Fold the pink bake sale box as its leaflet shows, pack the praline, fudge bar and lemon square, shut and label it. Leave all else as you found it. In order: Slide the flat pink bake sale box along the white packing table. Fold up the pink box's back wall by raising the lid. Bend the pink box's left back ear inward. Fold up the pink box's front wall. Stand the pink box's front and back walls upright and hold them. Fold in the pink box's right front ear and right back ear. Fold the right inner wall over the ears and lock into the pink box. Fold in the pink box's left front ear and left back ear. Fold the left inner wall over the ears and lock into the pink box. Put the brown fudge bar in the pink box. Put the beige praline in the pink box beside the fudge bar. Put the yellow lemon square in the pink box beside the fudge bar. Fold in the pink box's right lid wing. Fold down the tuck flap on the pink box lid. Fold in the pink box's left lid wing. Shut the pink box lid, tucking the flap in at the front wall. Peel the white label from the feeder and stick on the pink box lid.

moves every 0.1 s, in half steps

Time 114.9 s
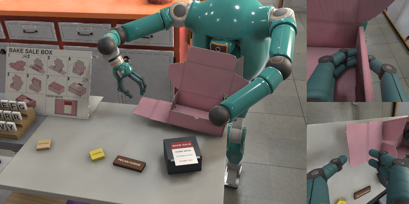C534 R471683536545588486584453474045t500468645i512531647m488530646e447650617 L562704516527558577593505464003t500512647i512493643m488491642e605646509

R497526500497500493500
R496544502495502489500
R496558502495502486500
R502566501496502485500
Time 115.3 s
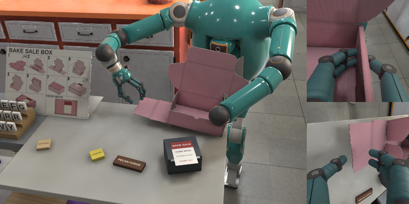C534 R470692536551584484580446474045t500468645i512531647m488530646e448655620 L562704516527558577593505464003t500512647i512493643m488491642e605646509

R506562499495502486500
R516542494495500489500 Lt500479491i500518491m500507497
R526524491497500493500 L500500500
R535510488
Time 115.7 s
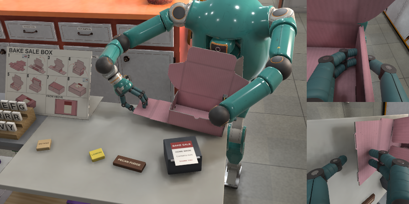C534 R474701535558579481575439475045t500468645i512531647m488530646e450662620 L562704515527558577593505464003t500512647i512493643m488491642e605646509

R537506490500500497500
R529502491
R519500494
hold
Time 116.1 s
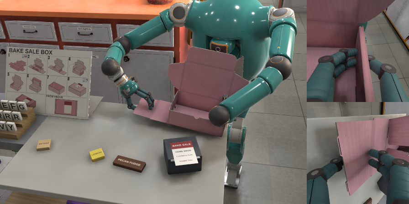C534 R480702533559579481575438476045t500468645i512531647m488530646e451664619 L562704515527558577593505464003t500512647i512493643m488491643e605646509

hold
hold
R500500500 L500500500499498502500t500489496i500510496m500504499
L501500498496498502500t500499500i500501500m500501500
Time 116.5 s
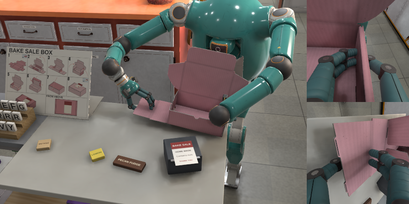C534 R480702533559579481575438476045t500468645i512531647m488530646e451664619 L562704515526558577593505464004t500513648i512492643m488491643e606646509

L503500500492496501500t500501500i500499500m500499500
L504502501490494500500t500502499i500498500m500497500
R501498498500500503500 L504502501487494501500t500503499i500497500m500496500
L503502500487494501500t500511498i500490501m500490501
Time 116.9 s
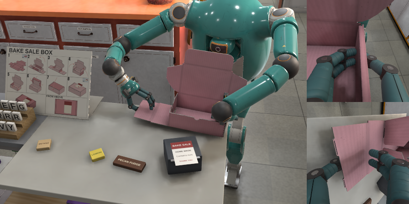C534 R480702533558579481575439476045t500468645i512531647m488530646e451664619 L562705515524565572595502467011t500516647i512489644m488488643e611644507

R500496500 L498500496484496501500t500517498i500478502m500480503
L495500494482498504500t500518499i500477503m500477503e515474493
R502498501 L490498493478498506500i500485502m500484502
R503498500 L487498491475498507500t500505500m500494501
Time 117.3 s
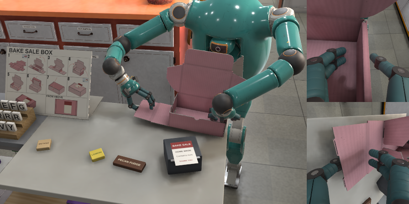C534 R481701533558579481575439475045t500468645i512531647m488530646e451663619 L561705514520575563595500469051t500535646i512467646m488466646e614639505

R503498500502500501500 L484500488471500506500
R500498500500500503500 L482498484467500505500
R500494500500500503500 L483502486468500504500
R501488498502500504500 L487506491473500503500
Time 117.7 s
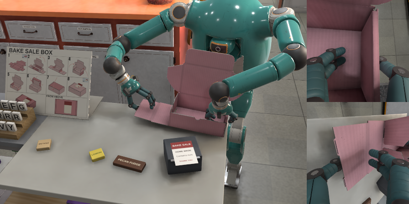C534 R481700533557580482576441475045t500468645i512531647m488530646e451663619 L557705510517588544595496469052t500535646i512467647m488466647e616633505

R505480496503500507500 L492514494484500501500
R508474496503500507500 L496518495493500503500
R512468494505498504500t500501500 L500518497497500500500m500499500
R514462491507494500500 L501518498
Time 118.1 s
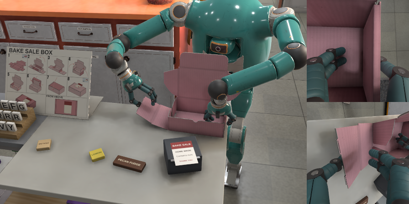C534 R483694532554583484579444474046t500468645i512531647m488530646e450660616 L556707510516591539595497469050t500535646i512467647m488469645e616633504

R519456487509492494500 Lm500497501
R523452485510492490500 Lm500495502
R529452484509492487500 Lm500494503
R533454482509490487500e510482455 Lm500493503
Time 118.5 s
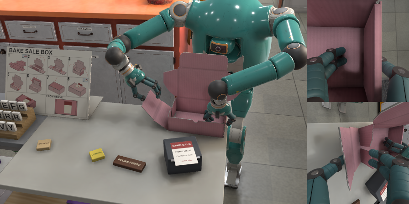C534 R488685530560580493577441475046t500468646i512531647m488530646e452657607 L556707510515591539595497469050t500535646i512467647m488469645e616633504

R536458481509490487500t500502500 Le494500501
R540462479511490485500 Lm500492504
R542468479509490487500 Lm500491504
R545472478508490489500t500502500
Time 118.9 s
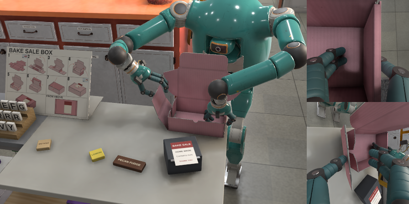C534 R498676526568573504572435477045t500468646i512531647m488530646e455655597 L556707510515591539595497469050t500535646i512467647m488469646e616632504

R550478479509490491500e523488455 Lm500490503
R551484480509490494500e520478458 Lm500489503
R553490481510492497500e521482461 Lm500488503
R556498481510494500500e525492461
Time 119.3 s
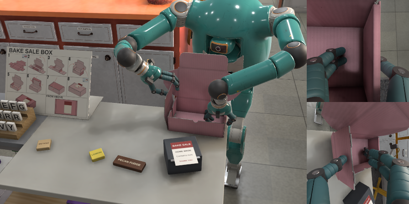C534 R509673523570570514571434477045t500468646i512531647m488530646e460651588 L556707510515591539595497469050t500535646i512467647m488469646e616632504

R556506481508494503500 Lm500487503
R553512481508496506500
R551524485507496510500 Lm500486503
R547532487508496513500t500501499
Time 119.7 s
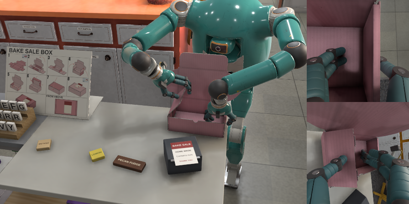C534 R520676520565573521576440476045t500468646i512531647m488530646e467651580 L556707510515591539595497469050t500535646i512467647m488469646e616632504

R543542489510498517500 Lm500485503
R535546488510500520500 L503518500m500484503
R523544492509500521500
R511534495507500517500 Lm500484503
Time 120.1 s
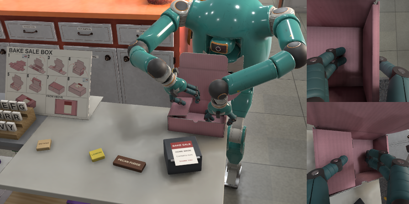C534 R527685519553580527584454473043t500470645i512531647m488530646e473652574 L556707509515591539595497469051t500535646i512467647m488468646e616632504

R489506502503500507500t500500501 Lm500483502
R467478508496500495500t500499501e472486519
R444458516492502484500e446472540 Lm500483502
R426452523491502479500t500497501e441476554 Lm500483502
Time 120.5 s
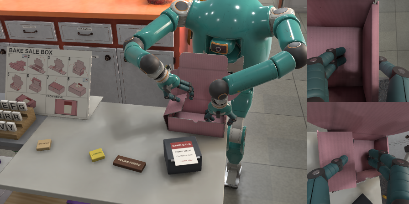C534 R519679521557578524582449473043t500470645i512531647m488530646e468649577 L556707509515591539595497469051t500535646i512467647m488467646e617632504

R413464529490502476500e447492560 Lm500482502
R402480533491502479500
R397492534491502481500t500498500
R395498533493500485500t500499500e465490552
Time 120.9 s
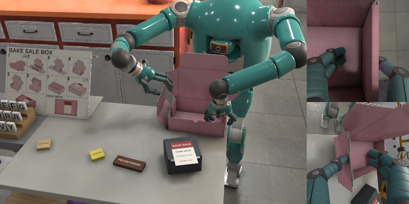C534 R501675527568571518573437476045t500468646i512531647m488530646e458648590 L556707509515591539595497469051t500535646i512467647m488467646e617632504

R399502531495500489500t500500499e470478542 Lm500481502
R406502528497500493500t500501500e478480534
R429504520499502494500t500501500e488490521
R453504513498500496500e493490513 Lm500481502
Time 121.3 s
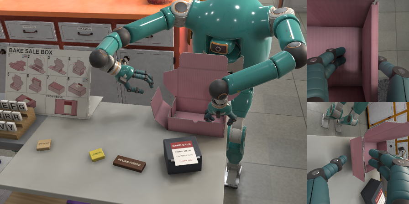C534 R481675533573567515569431477045t500468646i512531647m488530646e453644597 L556707509515591538595497469051t500535646i512467647m488467646e617632504

R478504506e495490506 Lm500481502
R492502501
Lm500481502
hold
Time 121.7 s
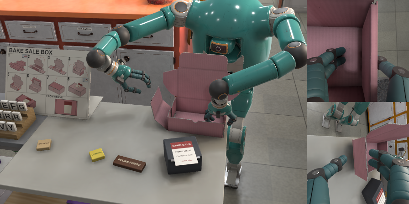C534 R479676534573567516569431478045t500469646i512531647m488530646e452643598 L556707509515591538595497469052t500535646i512467647m488466646e617632504

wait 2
R498502496
hold
R498502496
Lm500481502
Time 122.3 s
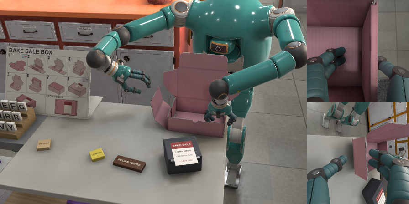C534 R479676534573567516569431478045t500469646i512531647m488530646e452643598 L556707509515591538595497469052t500535646i512467647m488466646e617632504

hold
hold
R501516496500500497500
R503532492499500494500
R505554486499498492500
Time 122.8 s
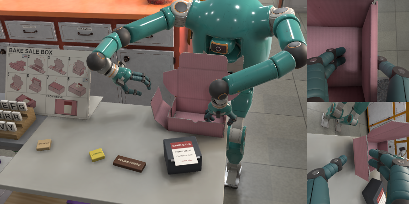C534 R479679533574566515567429479045t500469646i512531647m488530646e453645597 L556707509515591538595497469052t500535646i512467647m488466646e617632504

R508566481497496488500
R521562478498496486500 Lm500481502
R534546477498498486500
R545524478498498489500
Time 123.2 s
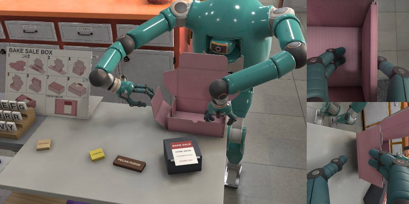C534 R484690529579558516561423482045t500469646i512531647m488530646e458653592 L556707509515591538595497469052t500535646i512467647m488466646e617632504

R554506480499498494500
R558494478503496502500
R560492479507496510500e512490477
R556492481510496517500
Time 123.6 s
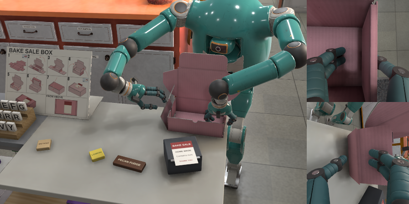C534 R496690525579559520562424482045t500469646i512531647m488530646e461654588 L556707509515591538595497469052t500535646i512467647m488466647e617631504

R549492483512496524500
R542494486518494530500 Lm500481502
R535496488520494537500m500501501
R529500491523494544500
